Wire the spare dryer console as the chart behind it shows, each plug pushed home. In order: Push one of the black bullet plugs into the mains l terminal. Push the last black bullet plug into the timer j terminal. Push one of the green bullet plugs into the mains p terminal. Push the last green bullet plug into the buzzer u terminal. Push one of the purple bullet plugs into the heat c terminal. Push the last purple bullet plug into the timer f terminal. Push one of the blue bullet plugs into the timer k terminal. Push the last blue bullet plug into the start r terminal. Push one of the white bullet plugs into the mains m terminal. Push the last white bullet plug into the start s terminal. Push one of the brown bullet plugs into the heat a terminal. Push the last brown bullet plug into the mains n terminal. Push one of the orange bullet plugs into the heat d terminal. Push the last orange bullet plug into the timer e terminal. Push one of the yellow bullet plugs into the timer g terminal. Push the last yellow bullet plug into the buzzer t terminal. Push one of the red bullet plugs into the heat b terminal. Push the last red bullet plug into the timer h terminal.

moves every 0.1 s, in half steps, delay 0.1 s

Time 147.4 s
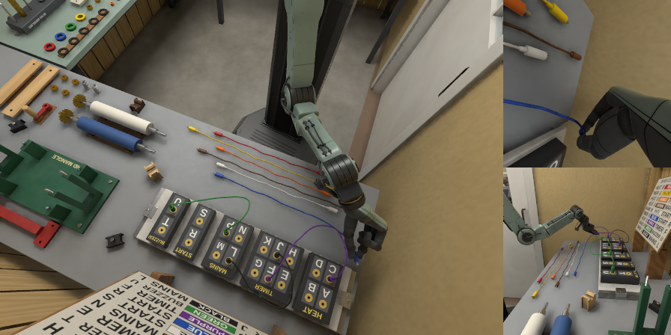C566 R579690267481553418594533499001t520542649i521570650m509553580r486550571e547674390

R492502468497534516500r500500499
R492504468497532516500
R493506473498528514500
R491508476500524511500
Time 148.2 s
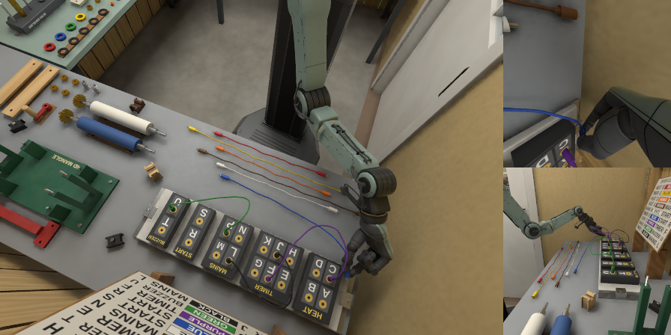C566 R574693257444544430581547466001t520542649i521570651m509553578r486551569e555670384

R497504501m500500502r500499502
Rm500500503r500499503
hold
hold
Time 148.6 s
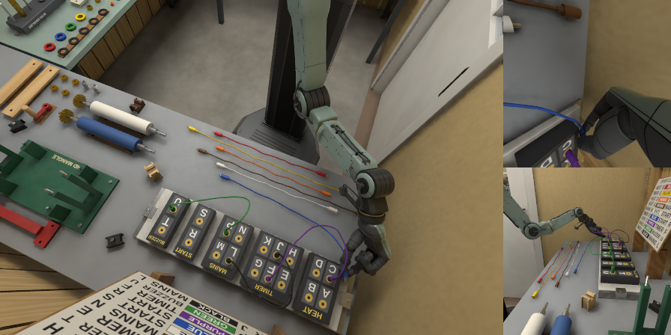C566 R574694258444544430581547466002t520541649i521570650m509553581r486550572e555670384

R498502499
R498502499503502499500
R497502501t500504499i501495499m499499501r500500501
R497502501503502499500t500503499i500496499m499499502
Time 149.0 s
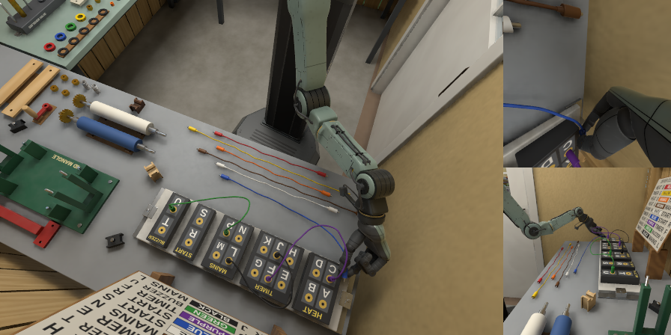C566 R574694257444545431581547465002t520541649i522570650m508553581r486550573e555670383

R497502501503502499500r500500502
R497504501504502500500m500500502r500499502
Rt501502500m500500502r500499502
R498504499503502499500m500500502
